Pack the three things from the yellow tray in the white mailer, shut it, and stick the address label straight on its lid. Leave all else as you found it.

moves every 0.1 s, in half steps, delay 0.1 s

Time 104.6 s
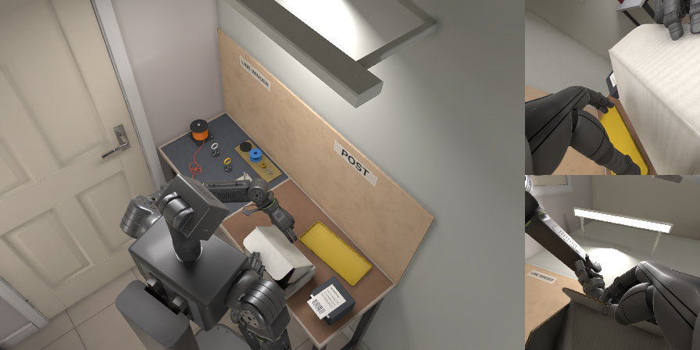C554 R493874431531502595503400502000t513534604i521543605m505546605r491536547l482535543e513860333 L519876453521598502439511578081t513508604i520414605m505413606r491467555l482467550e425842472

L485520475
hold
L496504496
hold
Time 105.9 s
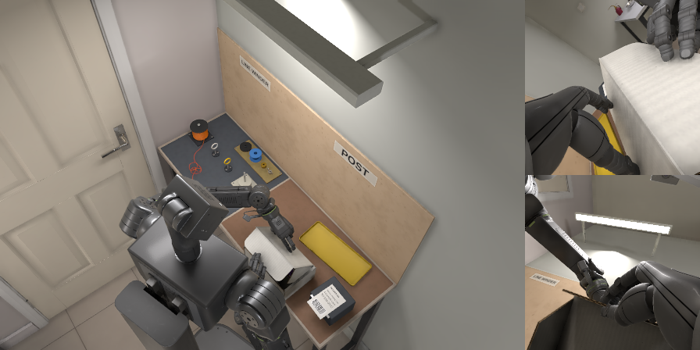C554 R494877432528500596501400500004t512530605i521544605m506549606r491536547l482535543e514861336 L517880449520598500441513579081t513508604i519414605m505413606r491467555l482467550e423843470

R500510503493504507500t501500499i500503500m499501500 L497502497
R500512503492504509500t501497499i501507500m499504499r500499501l500499501 L497504497503500500500
R500514503492506509500t501491499i500512500m499509499r500500503 L496504496
R499514501492506509500t502487499i500513500m499512498r500499503l500498504
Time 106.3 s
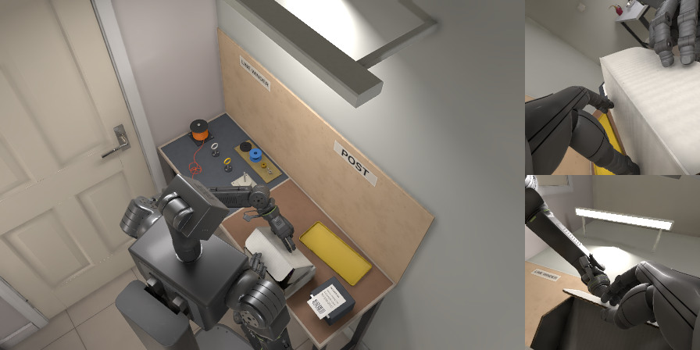C554 R494879433530504595504400503011t512528604i521549605m505554606r491535548l482535543e512861336 L517880449521598500441513579081t513508604i520414605m505413606r491467555l482467550e423843470

R500514500493506507500t501491500i499509500m500511499r500499506
R500512500493504507500t500496500l501498503
R500510500494504506500t499500501m500502500r500499504l501500504
R499510501494504506500m500496501r500500502
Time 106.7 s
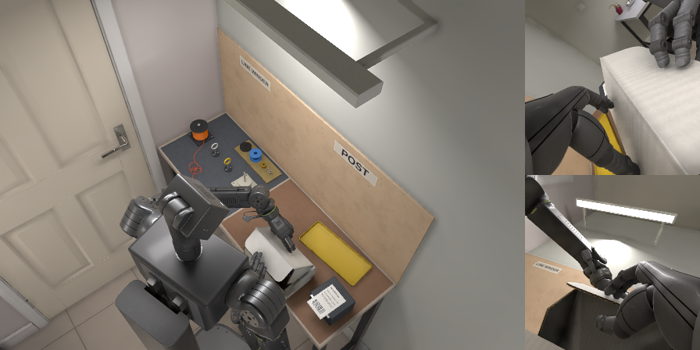C554 R494881433532509594508401507032t513517604i520559605m505565604r491534553l482533547e511861336 L517880449521598500440513579081t513508604i520414605m505413606r491467555l482467550e423843470

R500510503492504509500m500494501r500500502 L494504497i502499499
R501514501488502513500t500501500m500493501r500500501 L493506496503500500500
R503516503485500519500m500493500 L493506496504500498500
R503518503482500522500 L493506496506502497500
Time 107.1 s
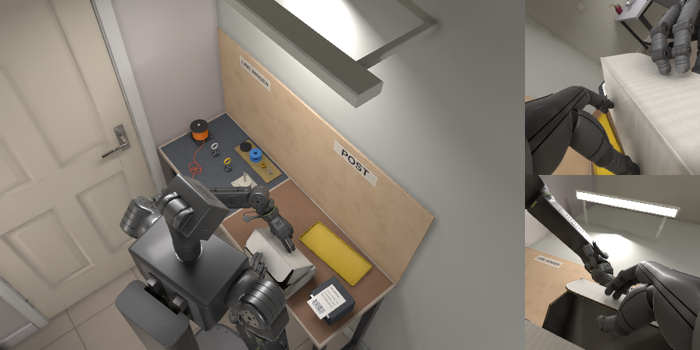C554 R494884433533515593514402511030t512518605i520560605m505562606r491534555l482533550e509861335 L517880449521598501440512579081t513508604i520414605m505413606r491467555l482467550e422843470

R504516504481500523500m500495499 L494506494504502496500i502498499
R504514504481500523500 L494506494504502496500
R504512504481500523500e490494476 L493506493504500496500i501498498
R503512503481500523500 L493508493506500497500i501497498
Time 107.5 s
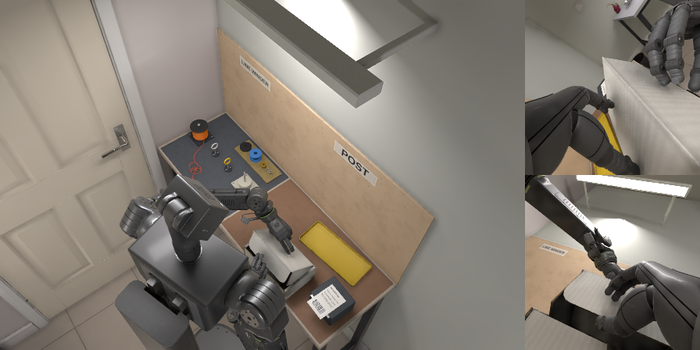C554 R495886434531527591524405520029t512519604i520560605m506560605r491534555l482533550e509861333 L516881448523597502441512580081t513508604i521414605m505413606r491467555l482467550e421844470

R501510501481500523500 L493508493506500497500i501496498
R503508503481500523500m500499500 L493508493506502497500i501496497
R503506503482500522500m500501500 L493508493504502496500i501495497
R504506501485500519500m500502501 L494506494
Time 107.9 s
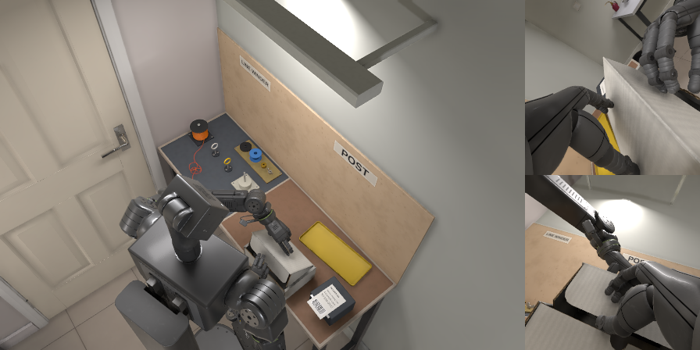C554 R495888434527540588535411529027t512519604i520560605m505557604r491534555l482533550e507860329 L515882448525597505441511580081t512507604i520412605m505413606r491467555l482467550e419845469

R503504500488500513500m500503501
R503502500493500507500m499504502 Lt501501500i502499500
Lt502501500i502501501
Rm499504502
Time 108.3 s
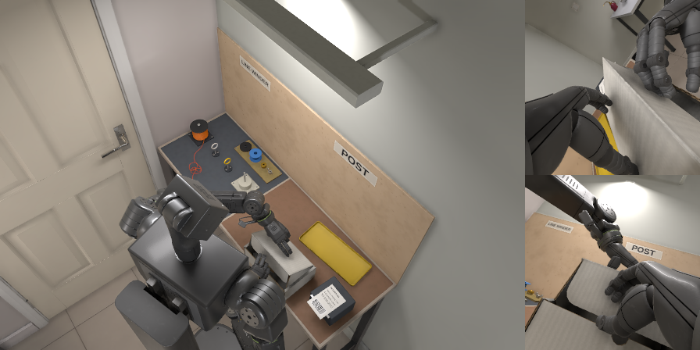C554 R495889434523548585543417536028t512519604i520560605m506558605r491534555l482533550e507859327 L514883447526596506442511581081t511507604i520410603m505413606r491467555l482467550e418845469

Li502502502
Rm500504501 Lt503501500
Lt503501499i502503501
Rm500504501 L497504497503500500500t503500499i502503501
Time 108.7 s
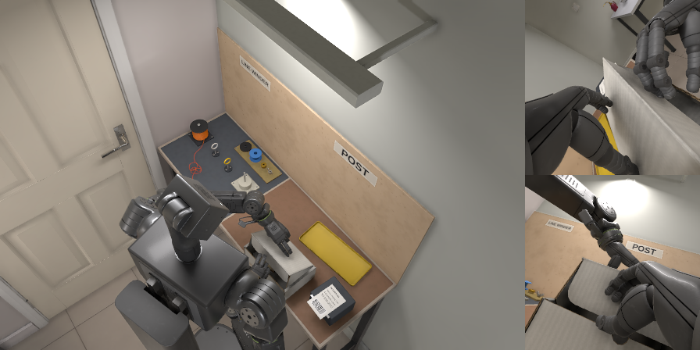C554 R495889434523549584543417536028t512519604i520560605m505559605r491534555l482533550e507859327 L514883447526596506442511581081t511508604i520411604m505413606r491467555l482467550e418845469

R499504499497500503500m499505501 L496506496506500497500t504499500i502503501
R497510497495498509500 L493510493510500493500t505497501i502504502
R494516494490498513500 L491514492512500490500t504496502i502505502
R493522490488498516500m500505501 L490518490514500488500t504496501
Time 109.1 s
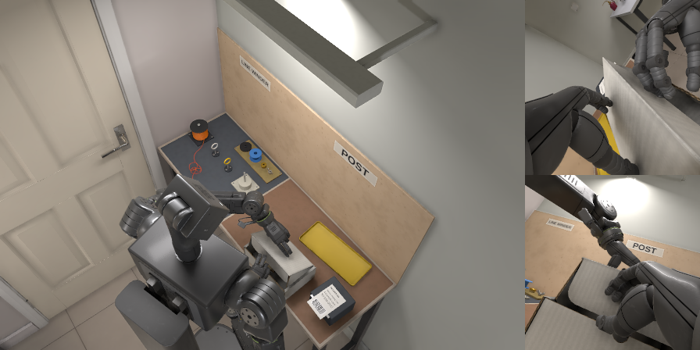C554 R495890434521551584545419538028t512519604i520560605m505559605r491534555l482533550e506859326 L514883447529595508442510581081t512508603i520411604m505413606r491467555l482467550e416845469

R491526489486500514500m500505501 L488524489514500488500i502505502
R488528489486500514500 L487528488517500488500i502506502
R486522486489500512500 L487534488517502488500
R483514483 L487538488517502491500t505498501
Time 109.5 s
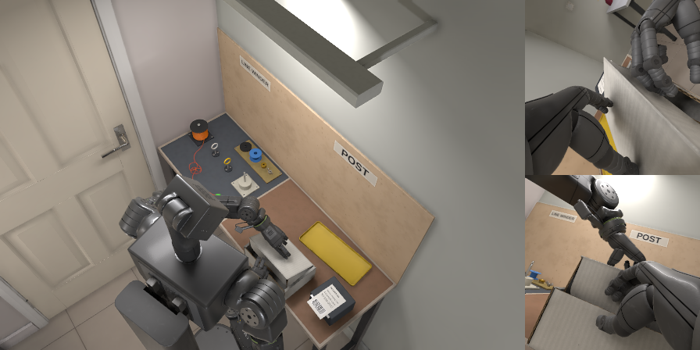C554 R493894432517557580550425543028t512519604i520560605m505559605r491534555l482533550e505858325 L513885446534593514443509581081t512507603i520411604m505413606r491467555l482467550e413847467

R478502479 L488540489514502494500i503507502
R475494477m500506501 L491538492513500495500i503507502
R473488477m500507501 L493536493511500497500i503507502
R471486475m500502500 L494530494510500498500i502507502
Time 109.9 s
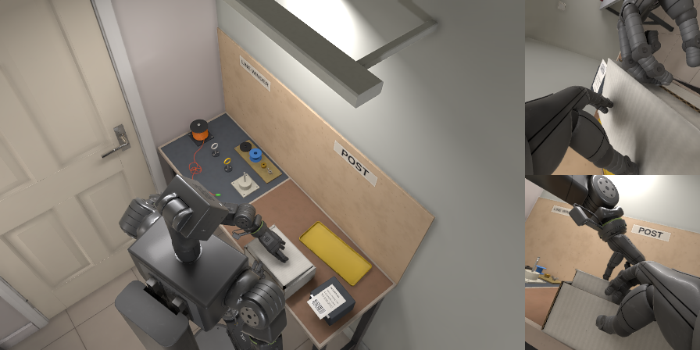C554 R490895429515560579553428545030t512519604i520560605m505563606r491534555l482533550e503857322 L512891444539589522444505582081t513507604i521413605m505413606r491467555l482467550e410849464

R477488481500500500500m500497499 L494522497507500498500t504498500
Rm500496499
Lt504498500i501505501
Rm500498500
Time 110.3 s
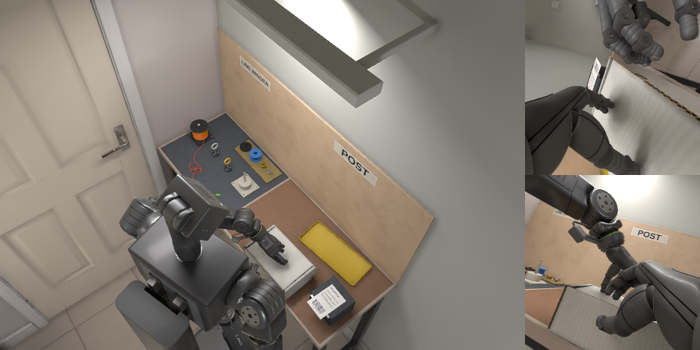C554 R486894426515560579553428545029t512519604i520560605m505561605r491534555l482533550e502857321 L511893444541588525444503583080t513506604i520414605m505413606r491467555l482467550e409850463

hold
hold
R519498483498508496500t500504500i500496500m500495500 L499482501
R544496465497516492500t501508499i499497500m500496499r500500499 L499458507500498500500t502493503i501507501m500502500
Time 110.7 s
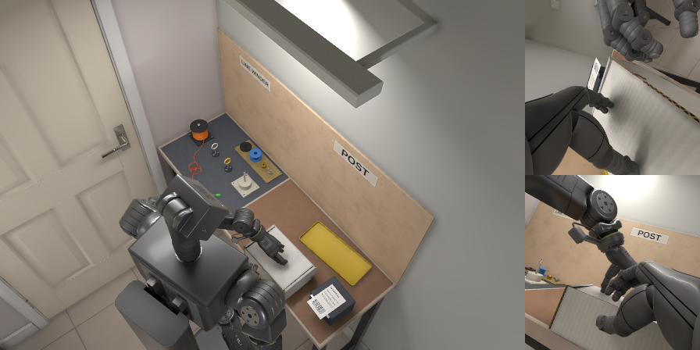C554 R487894426516560578553428545027t513519604i520559605m505559605r491534555l482533550e502856320 L511893444540588525444503583079t514505604i520414605m505413606r491467555l482467550e409850463

R572494442494526486500t500501500i500499500m500498500r500499500 L499432524497492500500t500488501i500509500m500508499
R592494424494532480500t500504500i500498500m500498500r500499500 L498420545494486500500t497487500i499509499m500511500
R603494413492536476500t501514496i499493498m500493498r500500498l500500499 L499420568493478502500t498493499i499509499m500512500
R608496407494536472500t500502500i500499500m500499500r500501500l500500501e517464450 L499426582490474502500t499494499i500511500m500512500
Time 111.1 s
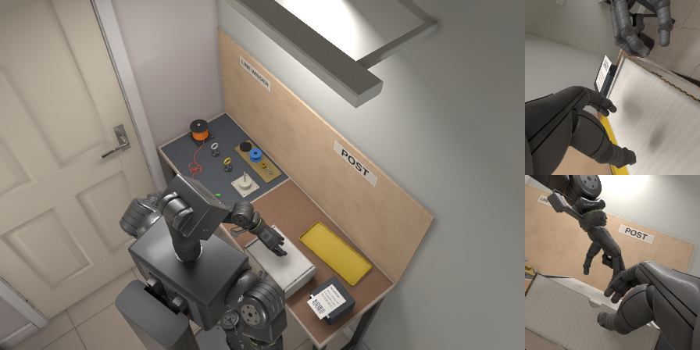C554 R500893416532561573553425540015t513527604i520555605m505554605r492533555l482533550e505852314 L511882450539589525439504579054t513492605i520427605m505424605r491467555l482467550e408846467

R611498407495534470500t500496501l500500501e507464452 L499434582492474500500t499491500i500512500m500512500
R614500407498532468500t499492502r500500501l500500501e488464452 L499446574492478500500t499490500i500505500m500512500
R614504410501532465500e465470458 L497464550t500497500i500505500m500505500
R610506411503532462500e448482473 L498480526497492500500t500497500m500504500
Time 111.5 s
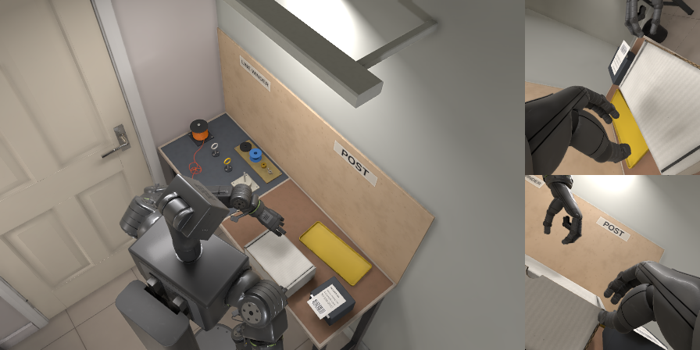C554 R518893402553555564546417533019t513524604i520556605m505555605r492534555l482533550e505847306 L511874462535590525430507571034t512484605i520437605m505438605r491467555l482467550e407842471

R594512418508532460500e439496492 Lt500496499i500503500m500502499
R579514429510530460500e437510511 Lt501486497i499507499m500507498r500499498l500500498
R557514446512526464500e440520526 Lt500498500i500502500m500501500r500499500l500501500
R539512462511520471500e448522531 Lt500503501i500499500r500500501
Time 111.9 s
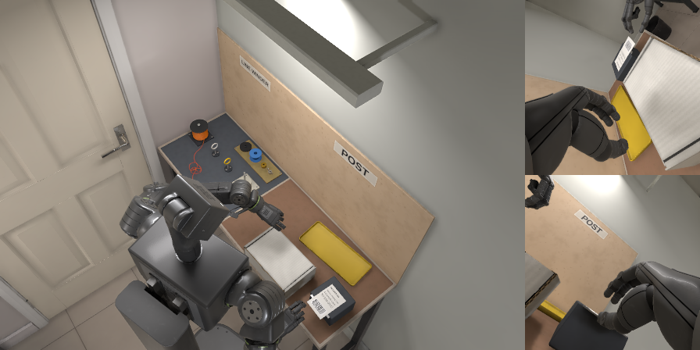C554 R532894391571541558534409523020t513523604i520556605m505555605r492534555l482533550e498846305 L511873463535590525429508570022t513477603i520442605m505442604r492466554l482467549e407842472

R521510478507512481500e465516525 Ll500500501
R508506488504506490500 Lt500503500
hold
hold
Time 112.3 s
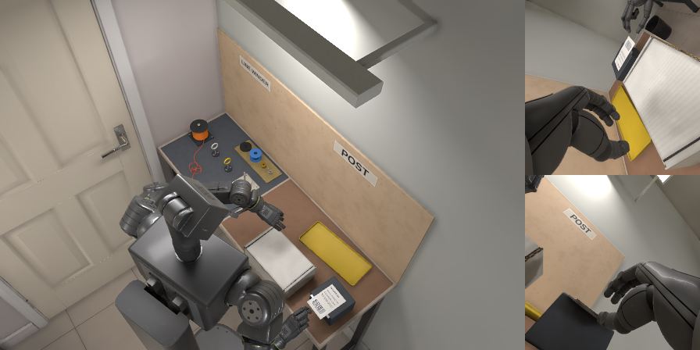C554 R536895388578531554526405518020t513523604i520556605m505555605r492534555l482533550e492849309 L511873463535590526429508570030t513482604i520440605m505440605r492466556l482467550e407842472

hold
hold
R516506510t500502500i500498500m500498500
R532514522t500504499i500499500m500499500
R546520530t501511497i499496499m500496498r500500498l500500498
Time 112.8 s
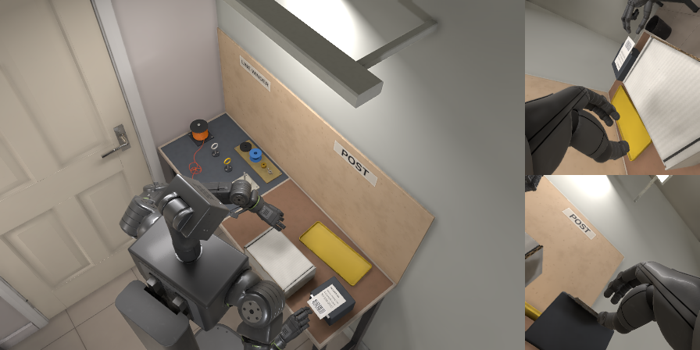C554 R537896388578531554526405518018t513524604i520555605m505554605r492534555l482533550e492849309 L511873463535590526429508570030t513482604i520440605m505440605r492466556l482467550e407842472

R545518531t500502500i499500500m500499500r500500501l501500500
R533514523t500505498i500497499m500497499r500500499l500500499
Rt501509497i500495499m500495499r500500498l500500498
R506502503t500495501i501500501m500501501r500500501l500500501
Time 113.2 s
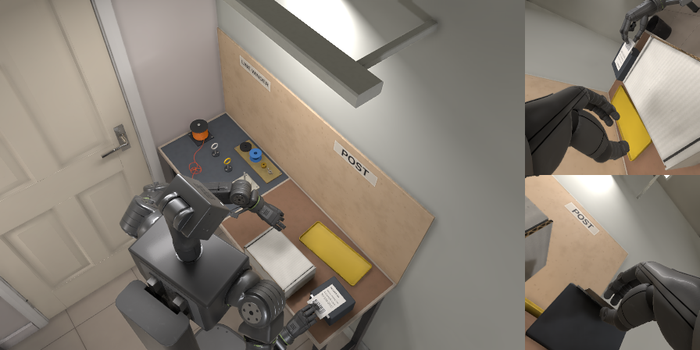C554 R543898393578531554525405517009t513531603i519553604m505552604r492534555l482533549e496853314 L511873463535590526429508570030t513482604i520440605m505440605r492466556l482467550e407842472

Rt499495502i500501501m500500501l500500501
Rt499496503i500498501m500498501r500500502
Ri500496500
Rt500504500i500495500m500496500
